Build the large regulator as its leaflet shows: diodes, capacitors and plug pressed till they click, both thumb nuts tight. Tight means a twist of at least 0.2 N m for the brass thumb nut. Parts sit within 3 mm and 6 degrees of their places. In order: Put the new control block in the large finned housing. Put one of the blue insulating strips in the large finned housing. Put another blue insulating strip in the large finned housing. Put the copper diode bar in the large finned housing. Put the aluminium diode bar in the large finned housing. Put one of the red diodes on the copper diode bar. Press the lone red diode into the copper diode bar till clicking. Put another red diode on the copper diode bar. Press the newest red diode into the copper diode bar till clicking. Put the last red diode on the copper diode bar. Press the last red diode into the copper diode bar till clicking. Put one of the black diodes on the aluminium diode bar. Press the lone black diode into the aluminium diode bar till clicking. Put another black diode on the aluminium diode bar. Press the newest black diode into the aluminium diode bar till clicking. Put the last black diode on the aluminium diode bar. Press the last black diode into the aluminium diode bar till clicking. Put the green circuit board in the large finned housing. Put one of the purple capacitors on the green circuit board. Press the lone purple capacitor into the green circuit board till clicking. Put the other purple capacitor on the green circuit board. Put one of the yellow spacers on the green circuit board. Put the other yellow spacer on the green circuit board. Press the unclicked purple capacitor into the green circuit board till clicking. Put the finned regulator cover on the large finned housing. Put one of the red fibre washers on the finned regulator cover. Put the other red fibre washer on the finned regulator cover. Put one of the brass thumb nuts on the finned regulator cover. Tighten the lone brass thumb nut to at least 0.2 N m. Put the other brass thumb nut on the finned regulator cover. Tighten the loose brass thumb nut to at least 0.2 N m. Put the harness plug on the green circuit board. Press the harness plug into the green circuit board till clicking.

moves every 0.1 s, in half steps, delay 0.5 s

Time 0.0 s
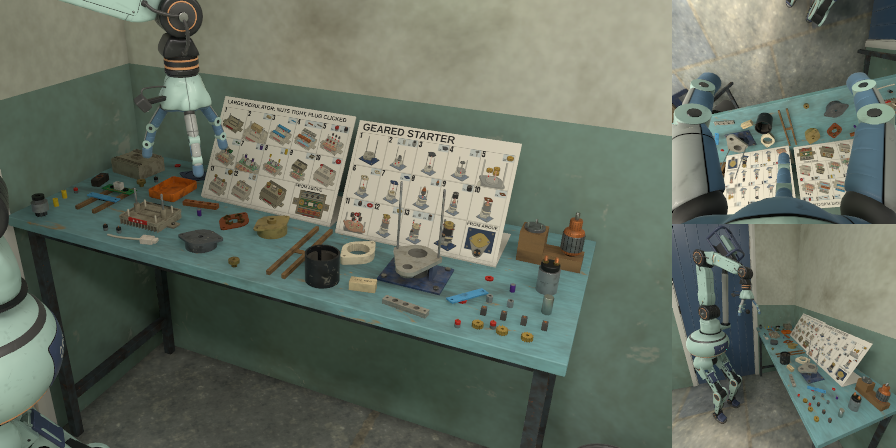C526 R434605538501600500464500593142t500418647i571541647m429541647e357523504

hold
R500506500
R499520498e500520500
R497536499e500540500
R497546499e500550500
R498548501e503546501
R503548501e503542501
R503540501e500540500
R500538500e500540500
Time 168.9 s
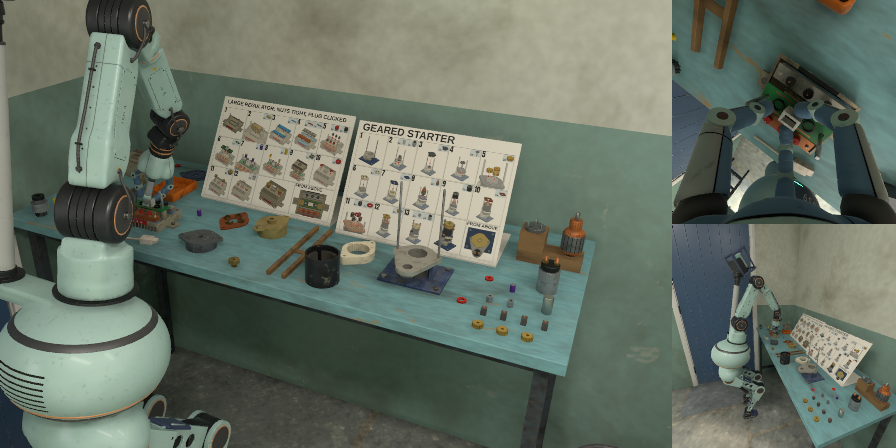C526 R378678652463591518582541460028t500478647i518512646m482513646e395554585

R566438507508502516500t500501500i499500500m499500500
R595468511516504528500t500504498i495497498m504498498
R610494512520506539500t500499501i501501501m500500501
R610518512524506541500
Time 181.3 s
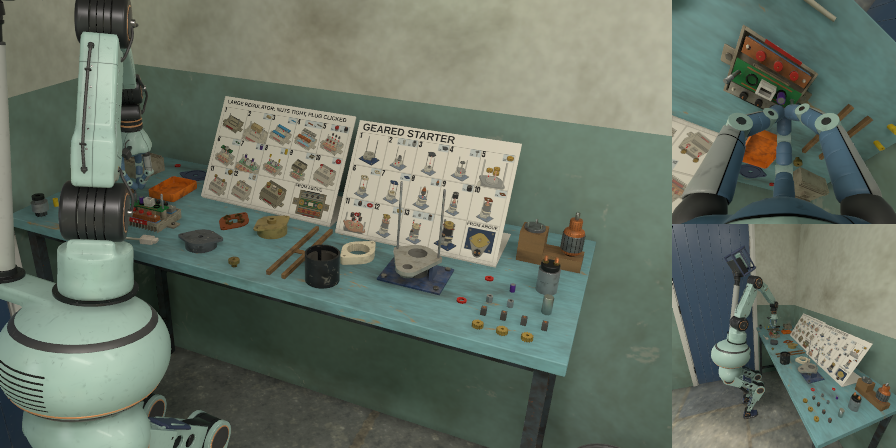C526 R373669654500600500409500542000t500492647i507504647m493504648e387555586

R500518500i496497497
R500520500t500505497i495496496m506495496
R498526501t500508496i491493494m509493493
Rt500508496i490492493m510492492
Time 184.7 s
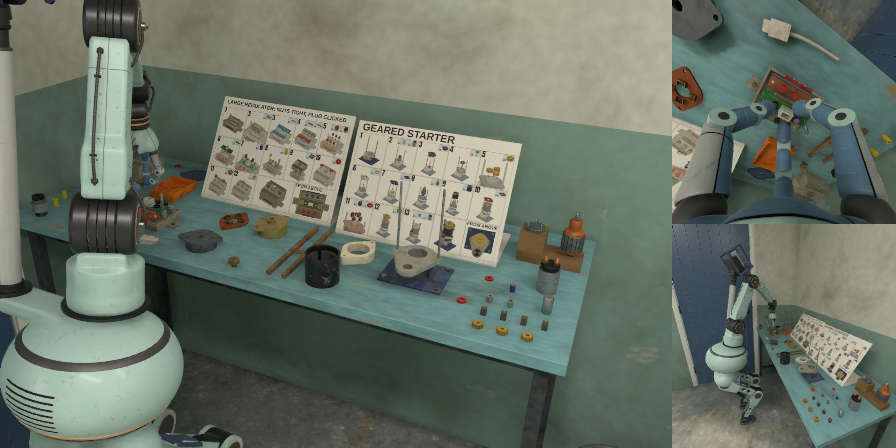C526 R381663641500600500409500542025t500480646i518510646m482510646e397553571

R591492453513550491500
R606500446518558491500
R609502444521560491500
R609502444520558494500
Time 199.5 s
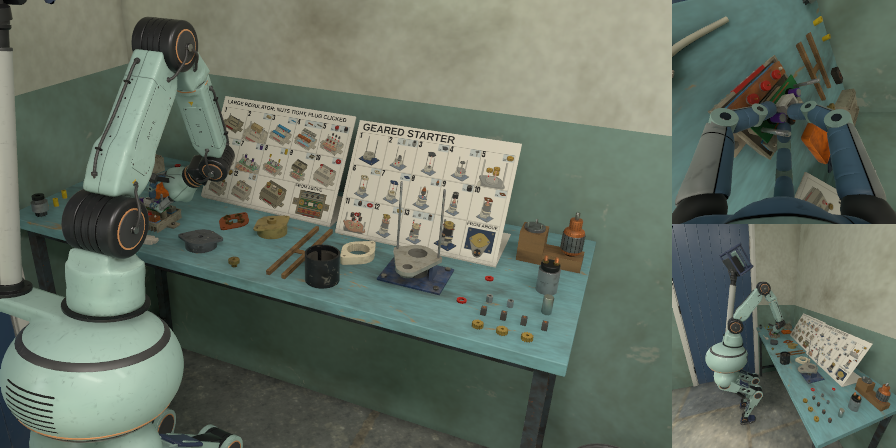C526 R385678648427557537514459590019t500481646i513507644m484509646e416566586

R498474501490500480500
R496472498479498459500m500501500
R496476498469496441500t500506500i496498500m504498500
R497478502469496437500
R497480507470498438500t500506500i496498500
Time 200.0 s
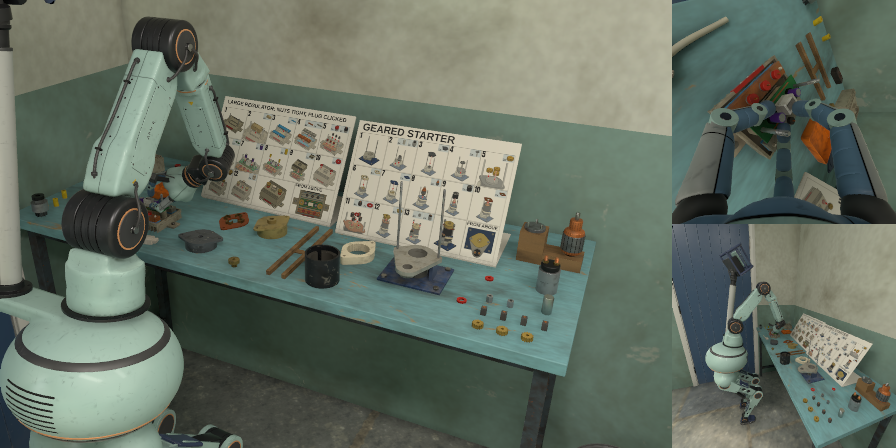C526 R385677648427558537514459590023t500480647i517510647m483509646e416566586

R496484505470498438500t500506500i495497500m504498500
R496484505468498435500t500506500m504498500
R499486506474498445500t500506500i495497500m504498500
R502492503486500471500t500506500i495497500m504497500
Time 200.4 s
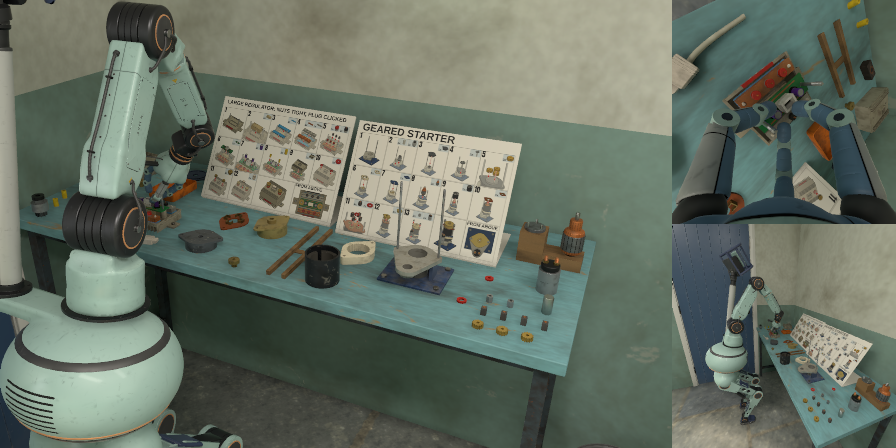C526 R385672647451584524500473596020t500483647i516509647m484509647e408557576

R503498501t500505500i495497500m504497500
Ri495497500m504497500
Rm505497500
Rt500505498i495497497m504498498
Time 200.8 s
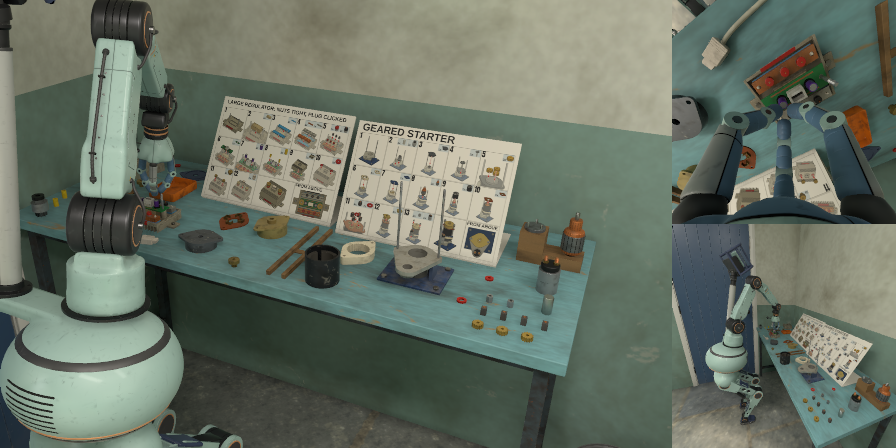C526 R386669648492600504492496600007t500490647i511506647m489507647e400556575

Rt500505497i494496496m505497497
Ri495497497m504498497
Rt500505497i494496497m505497497
R499502498i493495496m506496497
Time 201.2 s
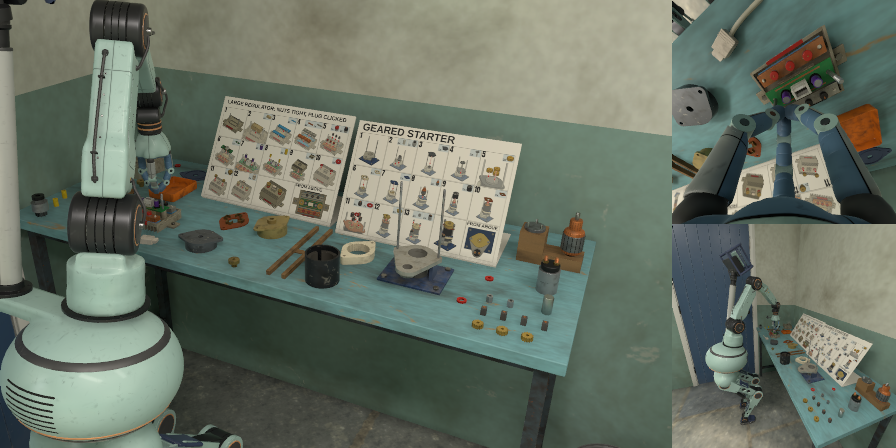C526 R386669648500600500492500600000t500494648i507505648m492505648e397557578

hold
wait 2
R502510496i494496496m505497497
R504522495
R502528496
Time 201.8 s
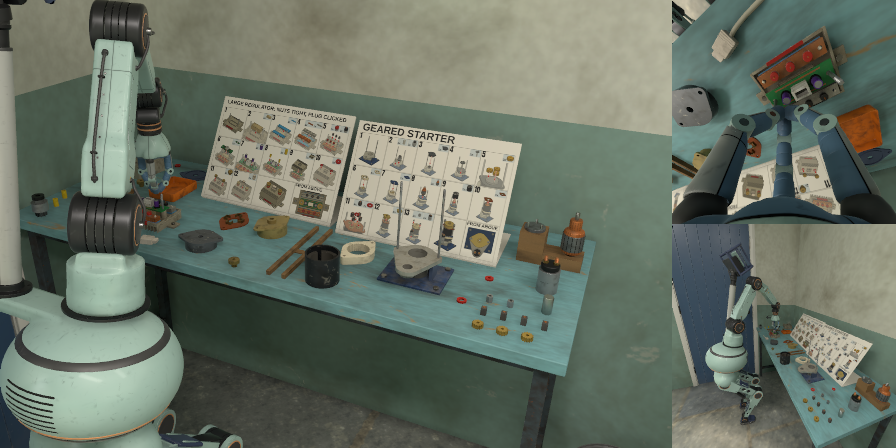C526 R386669648500600500492500600000t500494647i507504648m493504647e397557578

R500526500i494497497
R500522500
R500518500t500504497
R501520497
R500524500i496498498
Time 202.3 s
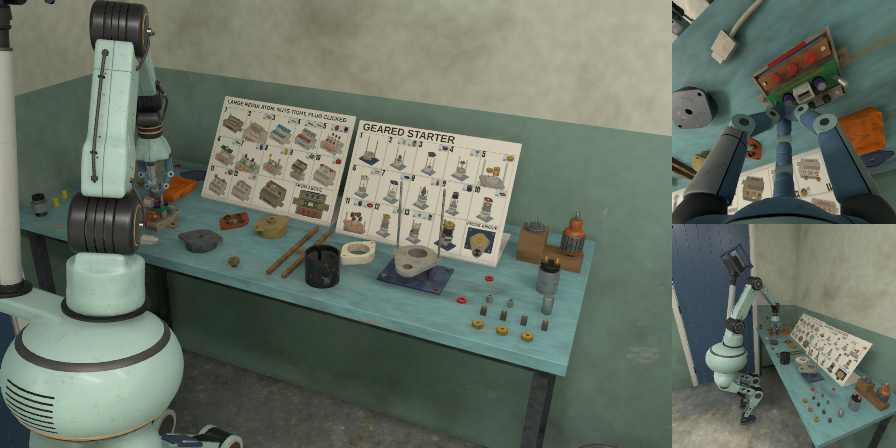C526 R386671647500600500492500600000t500494647i507504647m493504647e397557579

hold
R501522497t500505498
Rt500509496i494498498m508496495
Rt500510496
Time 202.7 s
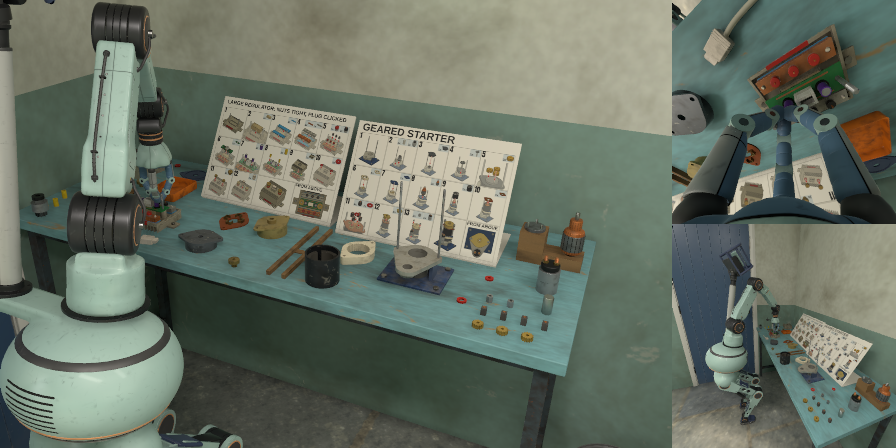C526 R386675647500600500492500600000t500493647i505504646m493504647e397559581

R500516500t500508496i494497499m509496495
R492494503t500509496i493496498m510495495
R478472507i492495497m510495494
R444462512499496498500t500503497i497497498m505497496
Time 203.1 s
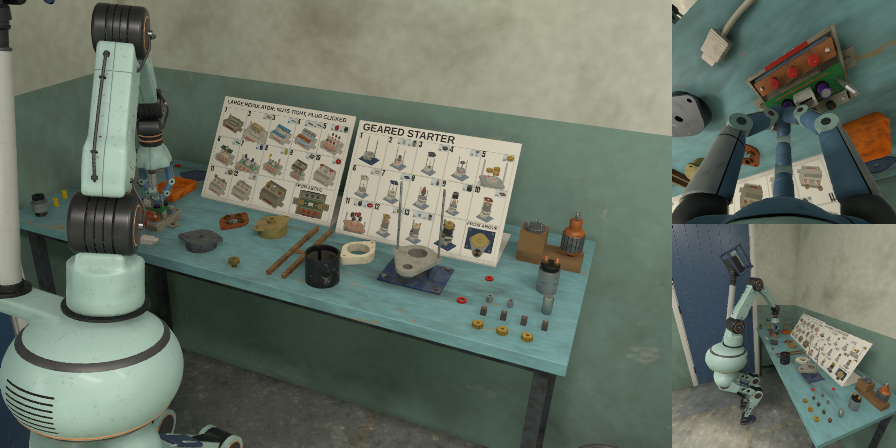C526 R386676647499600501492499600000t500493647i504503644m492504647e397559581

R412464514500492500500t500493499i506502500m496502499
R392480505500488500500t500487500i512506501m490506500
R385492498500482500500t500487500i512506501m490507501
R385498495500480500500m492505501
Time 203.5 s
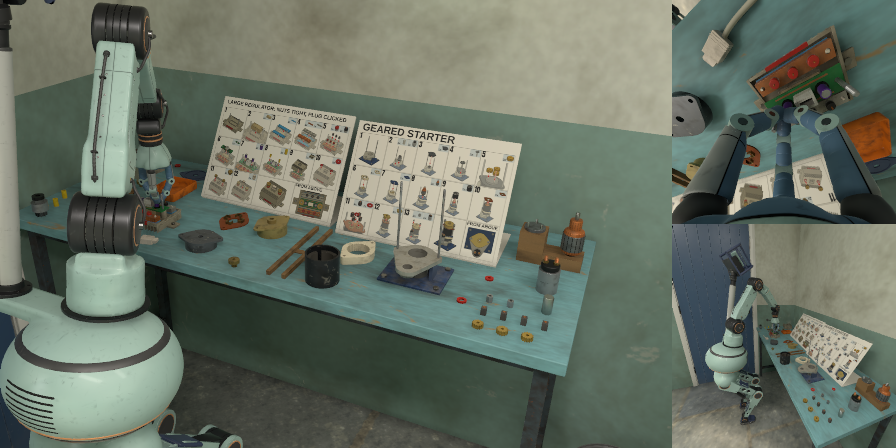C526 R386675647500600500492500600000t500494647i505504645m493504647e397559581

R387502499501480502500
R394500513499478503500i502501500
R398500530499478503500
R403502548500478500500
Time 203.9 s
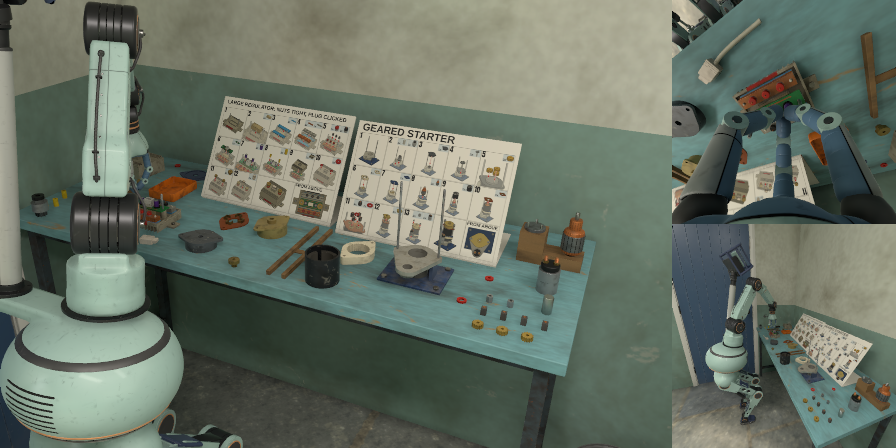C526 R372669649500600500488500599003t500490646i507505646m491504646e391558581

R410502563500478500500
R414504574501476502500
R418510576501478502500
R421532562501484502500
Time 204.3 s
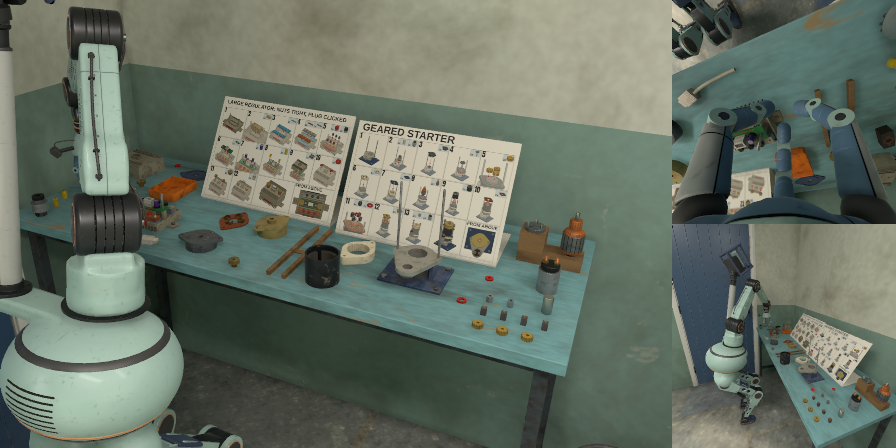C526 R345668649501600500471500596025t500479646i518510647m482510647e381562585

R428554546501492502500
R445566528
R465568515
R484542505
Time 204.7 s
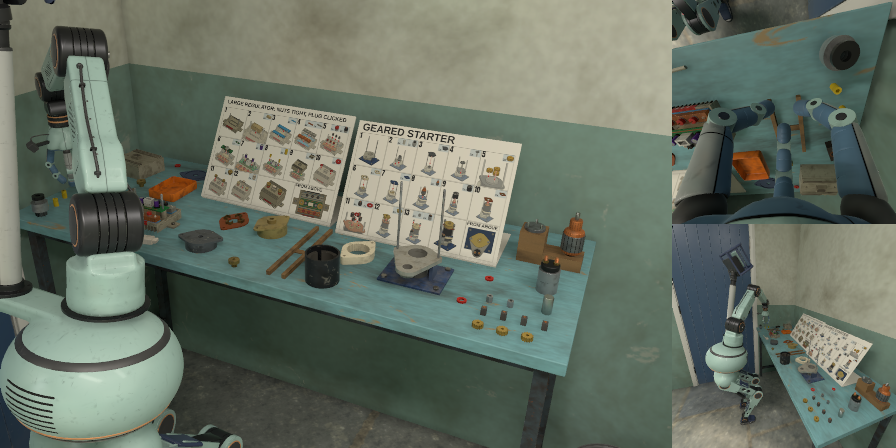C526 R326668660501600500457501590026t500479646i518510647m482510647e368574595

hold
R500500500
hold
R501502502
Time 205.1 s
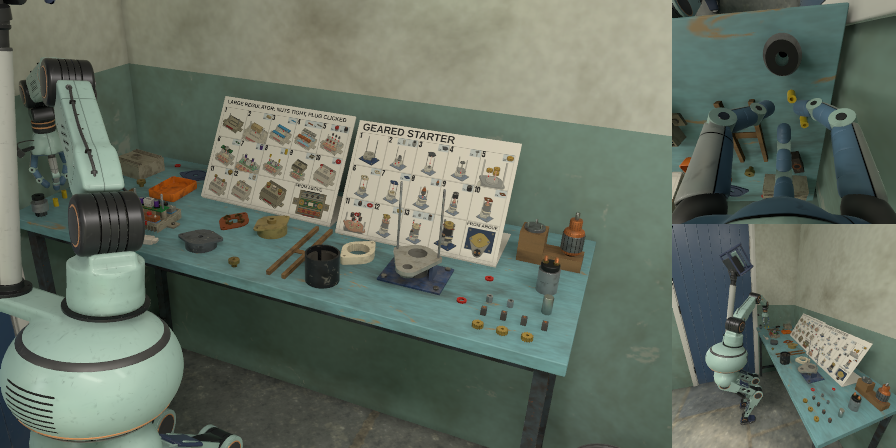C526 R309678672501600499448501586026t500479646i518510647m482510647e356592604

R503510501
R503520501
R504524502
R504524502
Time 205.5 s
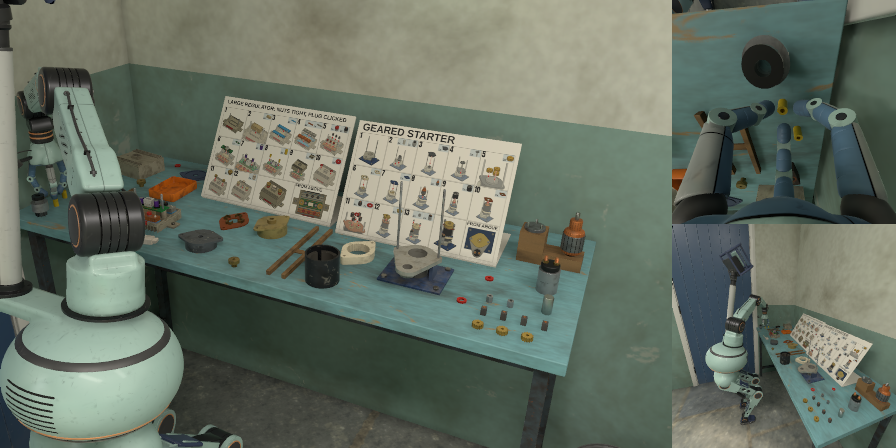C526 R306683673500600500449500586026t500479646i518510647m482510647e354595606

R503514501
hold
R500500500
Rt500505500i496498500m505497500
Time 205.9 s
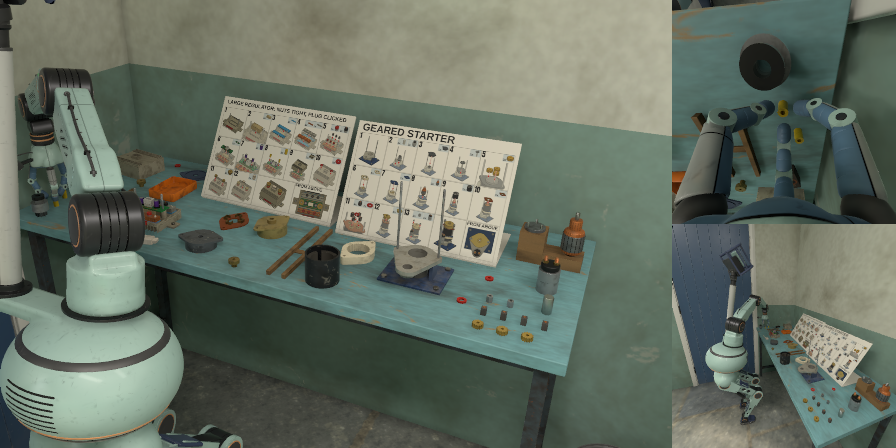C526 R307685673500600500449500586026t500479646i518510647m482510647e354596606

hold
Rt500505500i495497500m505497500
Rt500505500i495497500m505497500
Rt500505500i495497500m505497500
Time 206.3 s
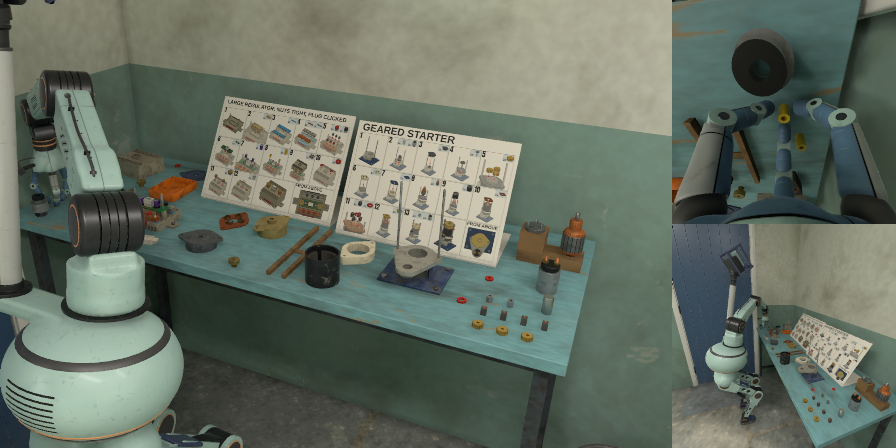C526 R307689673500600500449500586026t500479646i518510647m482510647e354597607

Rt500505500i495497500m505497500
Rt500501500i498499499m502499499
Rt500504497i494497496m506496496
Rt500507496i490494494m510494493
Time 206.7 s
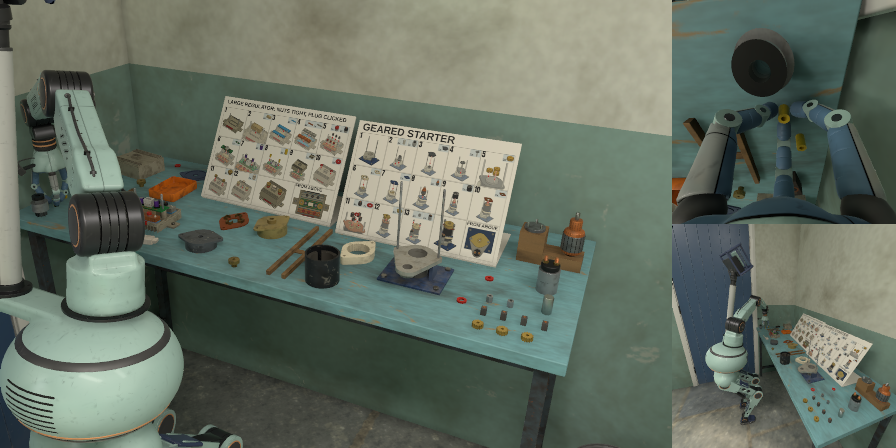C526 R307689673500600500449500586016t500484647i514508647m487508647e354597607

Rt500508496i490494494m510494494
hold
Ri491495495
hold
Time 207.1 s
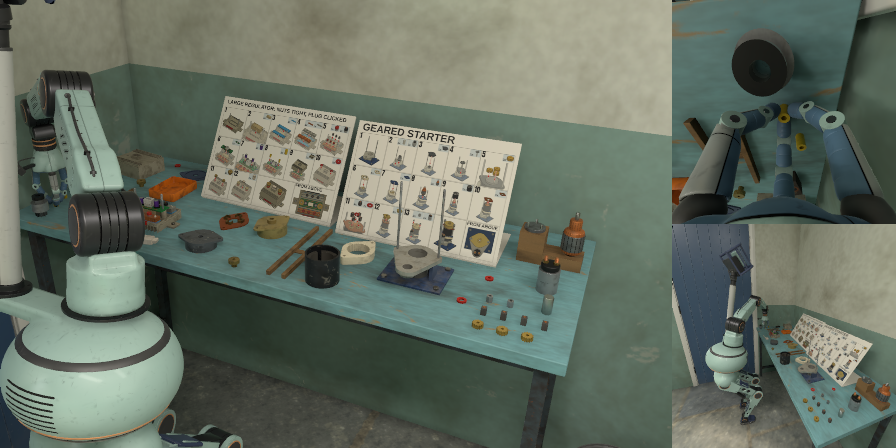C526 R307689673500600500449500586011t500487647i512507647m489506648e354597607

hold
R506482498
R516462495
R548456486500506500500
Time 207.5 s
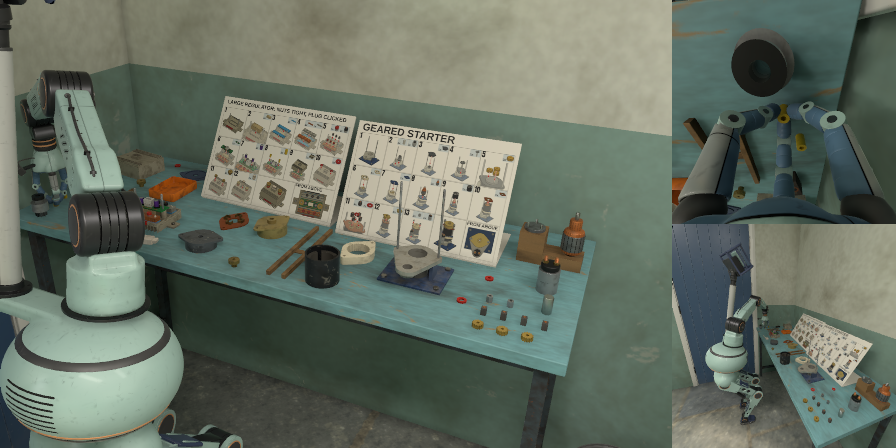C526 R307689673500600500449500586009t500487646i511506646m490506646e354597607

R580456477500514500500
R600456471500518500500
R610458468500518500500
R610460468497518499500
R610458468497518499500
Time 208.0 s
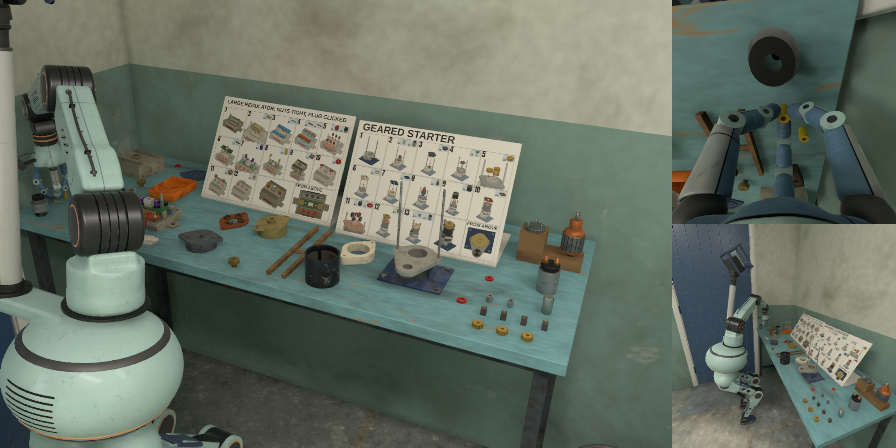C526 R310684672500600500449500586009t500487646i511506646m490506646e356594606

R611458469499518498500
R613458468499518498500
R610460468499518498500
R600468471499518498500t500508496i492494495m508494495
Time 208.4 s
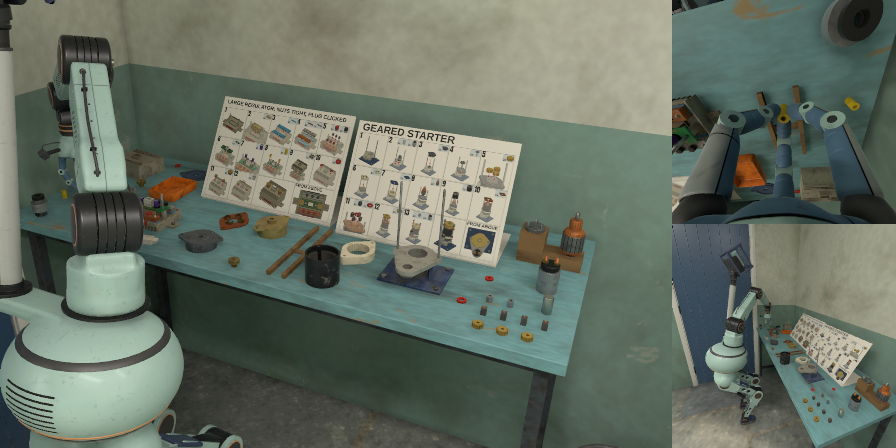C526 R332675666499600501461499592009t500487646i511506646m490506646e370577599

R571494481497512499500
R537518491497506499500
R512520497499502498500
hold
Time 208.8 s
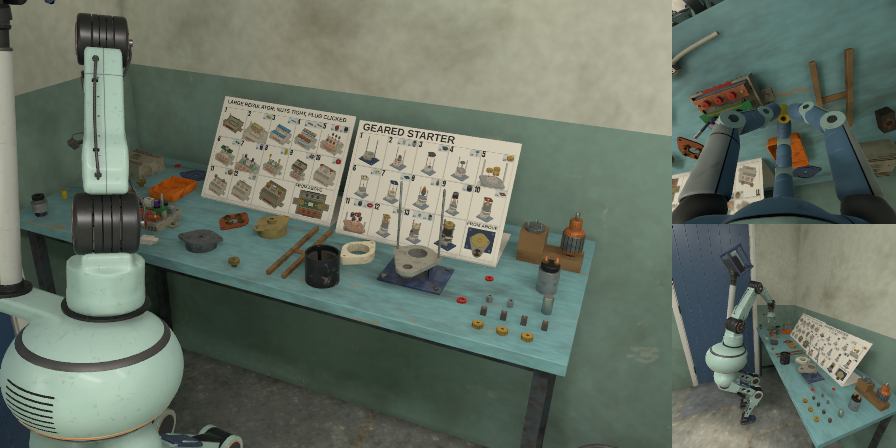C526 R353667660499600501472499596009t500487646i511506646m490506646e384565589

hold
hold
R498508501499500498500
R497514499500500496500
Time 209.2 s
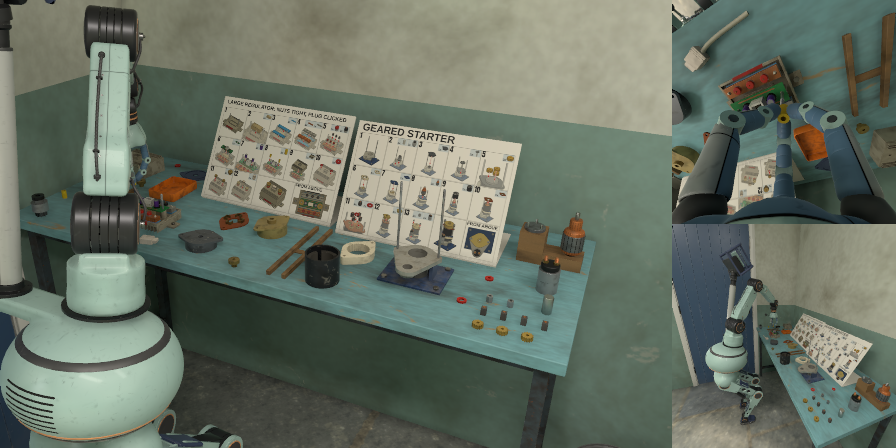C526 R369665656499600500481500598009t500487646i511506646m490506646e391560584

R499514498
R499512498
R500508500
hold
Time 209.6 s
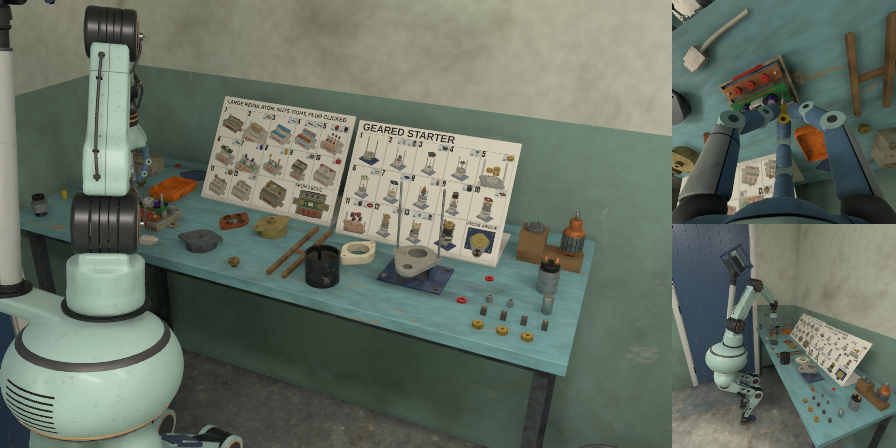C526 R370666656500600500481500598009t500487646i511506646m490506646e391561584

hold
Rm508493495
R500502500
R500510500
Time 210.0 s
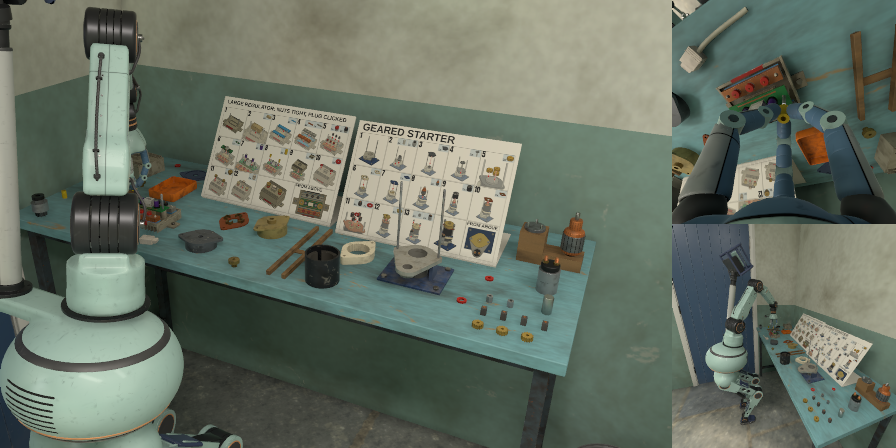C526 R369669656502600500481500598009t500487646i511506646m490506646e390561585

R500520500
R500526500
R500528500
R500526500
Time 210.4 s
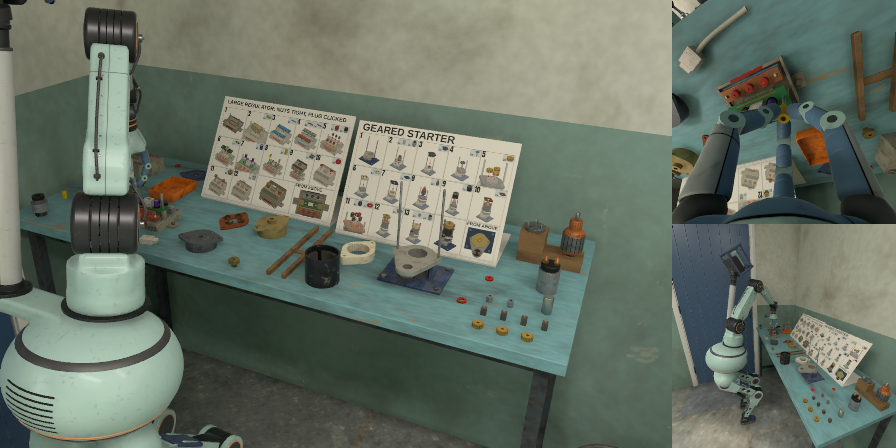C526 R369669656502600500481500598009t500487646i511506646m490505646e390562585

R502524499t500506497i494496497m506495497
R500514500t500502499i498499499m502498499
R500506500t500499500i501501500m499501500
Rt500497500i503502500m497502500
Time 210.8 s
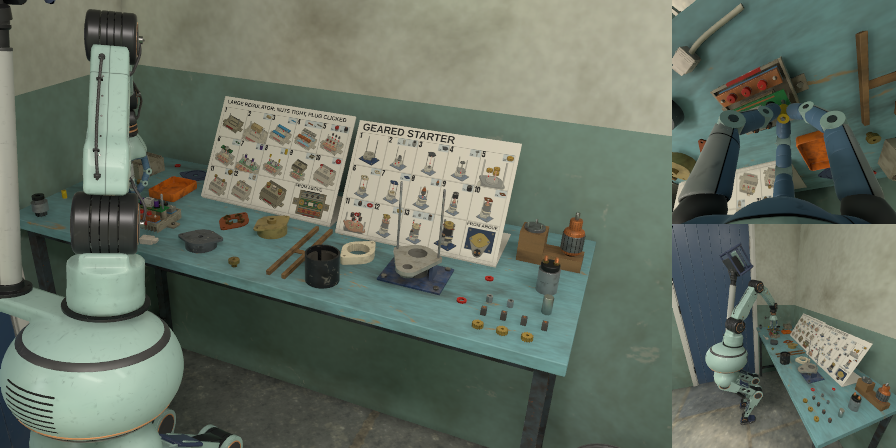C526 R369674656502600500481500598009t500487646i511506646m490505646e390563587

Rt500495500i504502500m496502500
Rt500493500i506503500m493504500
Rt500496500i504502500m495503500
Rm497502500
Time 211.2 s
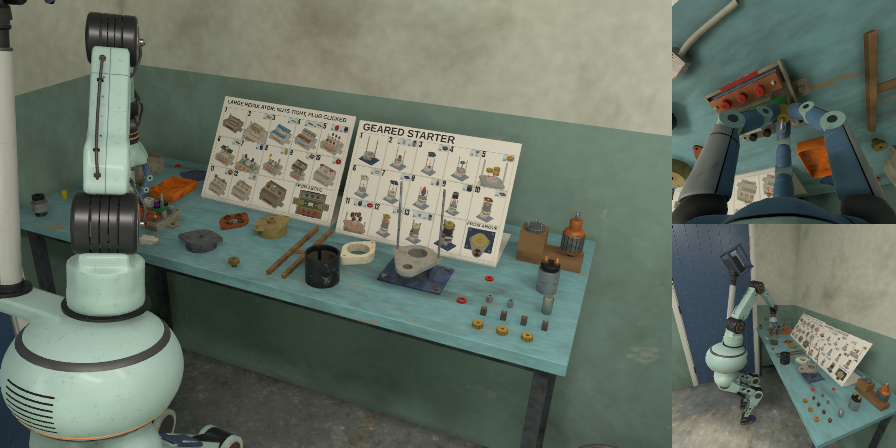C526 R369678656502600500481500598010t500486647i511506646m489506647e389564589

hold
hold
R492482505501500502500t500499500i502501500m499501500
R479468511502500506500
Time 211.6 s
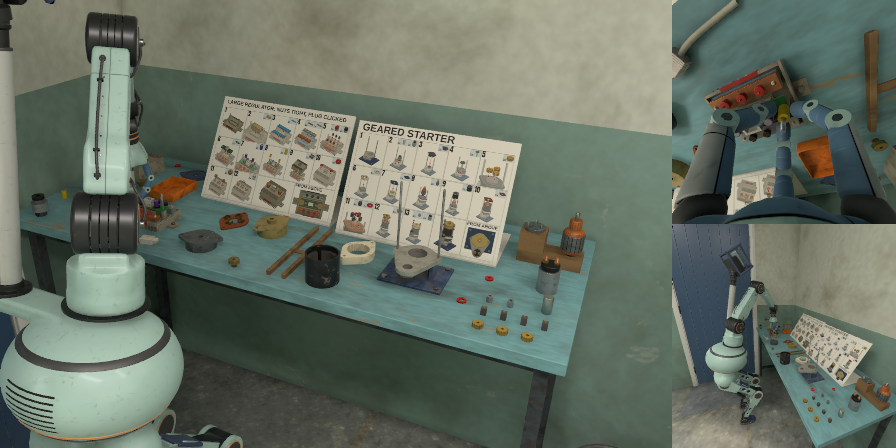C526 R369678656502600500481500598021t500480647i516509646m484509647e389564589

R451480527504500514500
R423500542507500522500t500499500
R411514550508500523500
R408514552509500525500
R406514550509500525500
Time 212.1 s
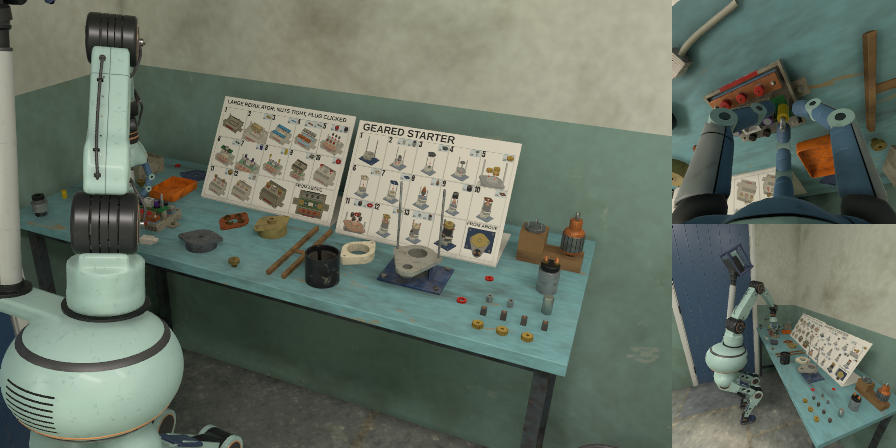C526 R369677656502600500481500598024t500480647i517510646m482510647e389564589

R405514552511500524500
R404516554512500526500
R404516554510500527500
R406516553510500527500
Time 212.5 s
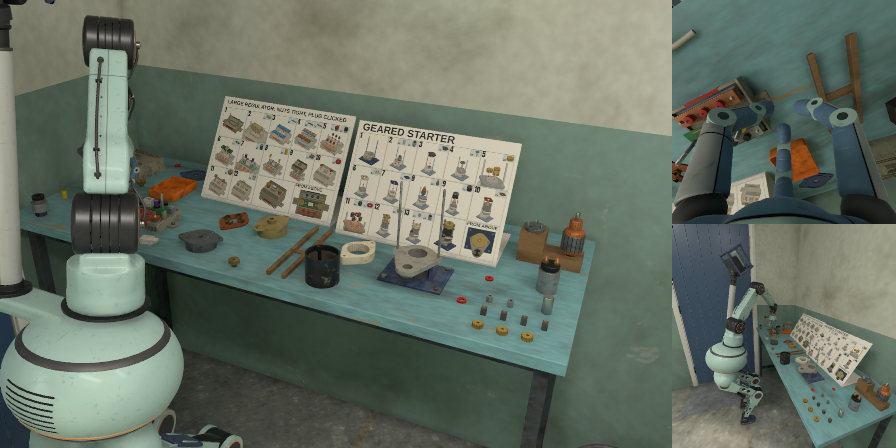C526 R356674663490599504481495598027t500478647i519511646m482510647e386567592

R409516551509500525500
R429526538507500519500
R454534525506500513500
R479522511
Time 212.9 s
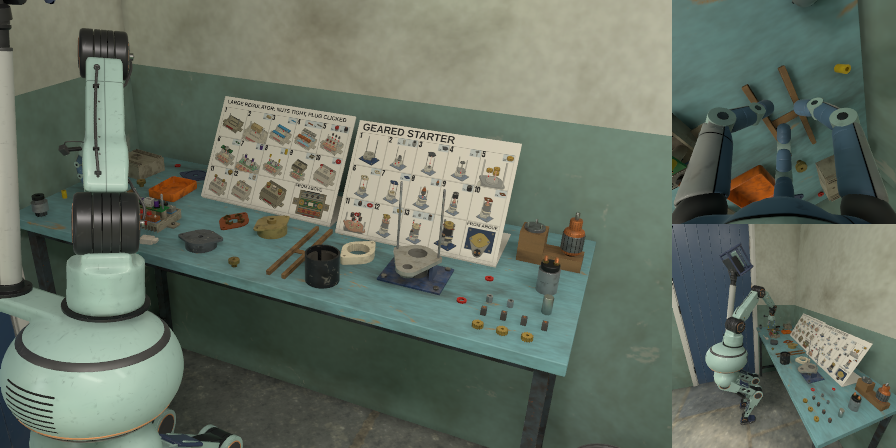C526 R335677674473596509483486597027t500478647i519511646m482511647e380575600

R493508504502500503500
hold
hold
R492506503
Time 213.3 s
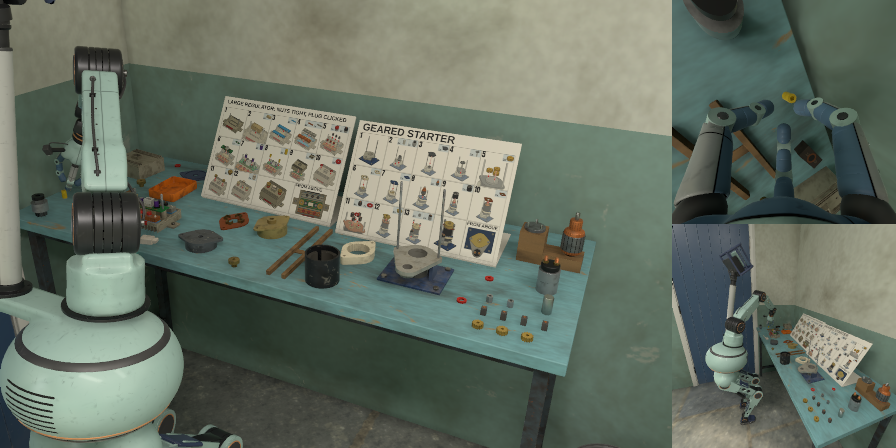C526 R314682685456589515486477596027t500478647i519511646m482511647e373586607

R485512503
R482516505
R483516504501500502500
R491510504
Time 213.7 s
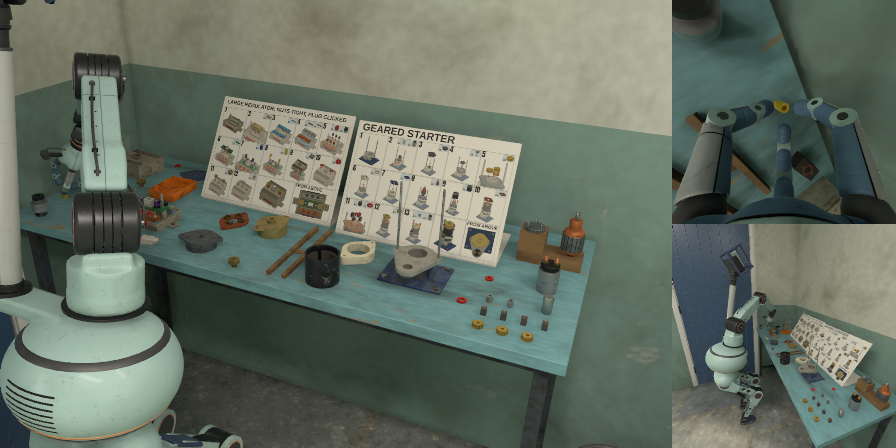C526 R311684687453587516487475596027t500478647i519511646m482511647e372588608

hold
hold
R500500500t500505500i496498500m505497500
hold
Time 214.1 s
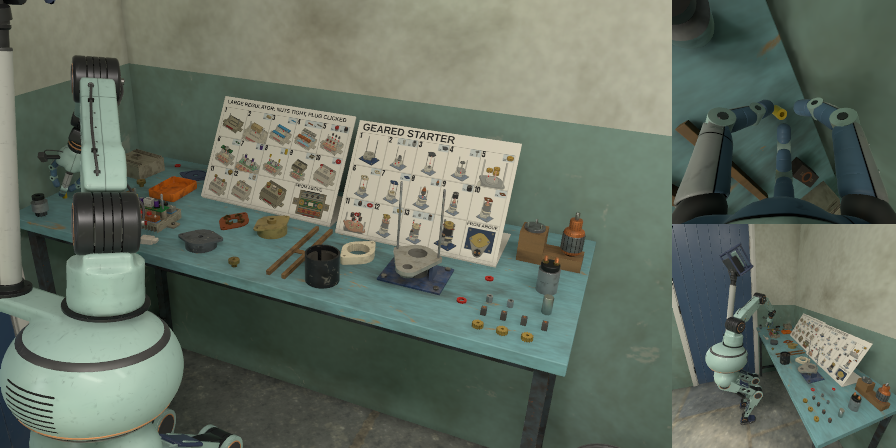C526 R308687687453587516487475596027t500478647i519511646m482511647e370590609

Rt500505500i496498500m505497500
Rt500504500i496498500
Rt500502499i497499499m504498498
Rt500505498i494497497m508496496
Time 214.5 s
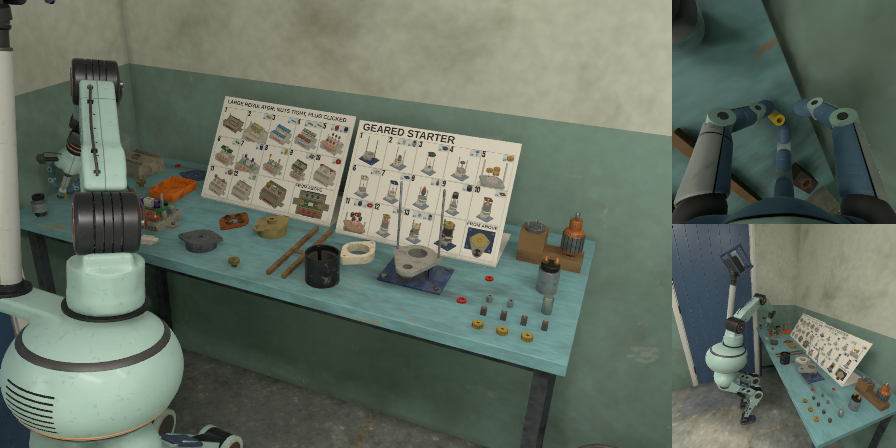C526 R307688688452586517487475596027t500478647i519511646m482511647e370592610

Rt500507496i492495495m510494494
hold
Rt500507497m507493496
Ri498499500m505492497
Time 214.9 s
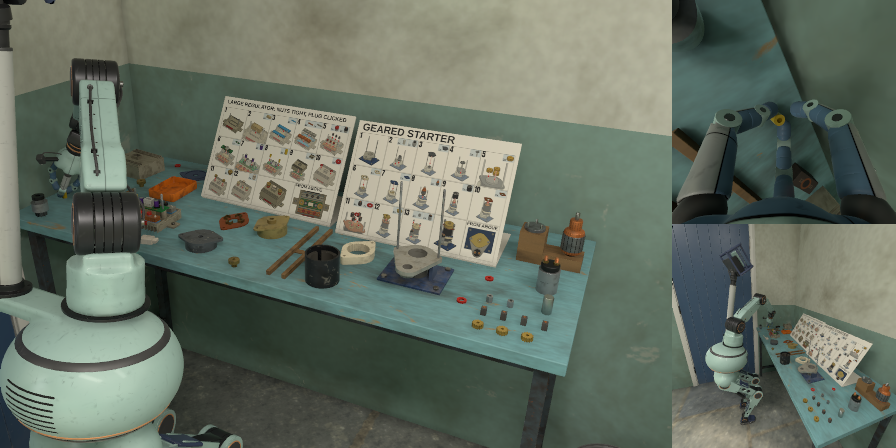C526 R307688688452586517487475596017t500483647i515508646m486508647e370592610

hold
R500496500
R504482495
R512470485
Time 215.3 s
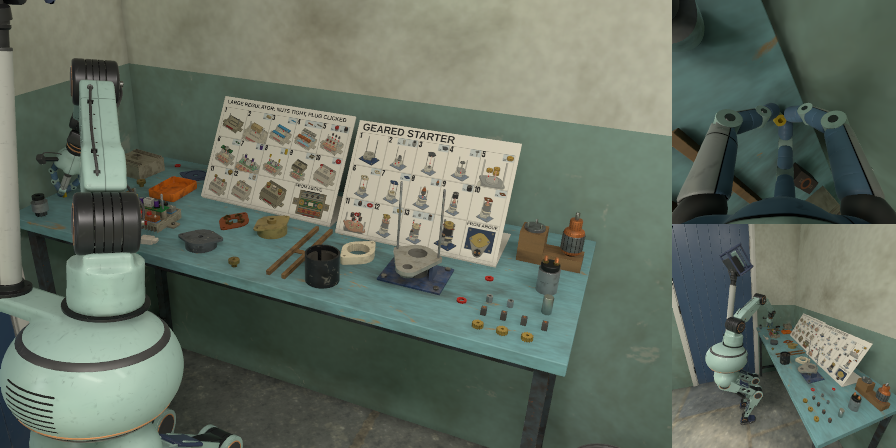C526 R307688688452586517487475596008t500485646i508504643m490508645e370592610

R533474460
R557486433500498500500
R574492415500496500500t500505497i499499499m505492496
R577494408497496499500m504492496
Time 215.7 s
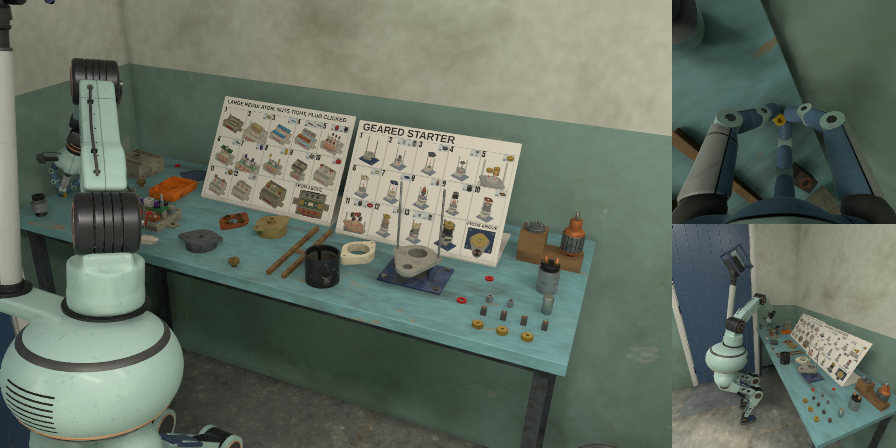C526 R307687688452586517487475596008t500485646i507504643m489508646e370591610

R580496403497496499500t500505498m504492497
R577498405499496498500t500507497m505492496
R577500408499496498500
R573502413497494499500
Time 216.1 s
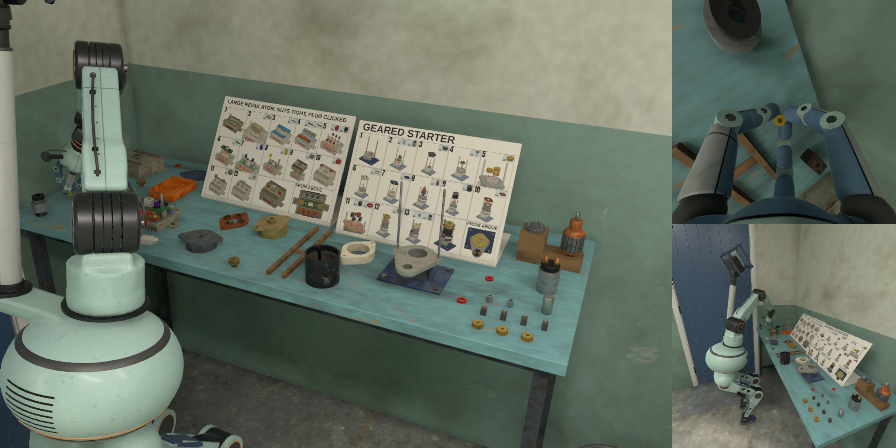C526 R316683677452586517487474596008t500485646i507505643m489508646e375581604

R551518439i499499499
R526534469
R510536489
R502526496t500505498m505494497
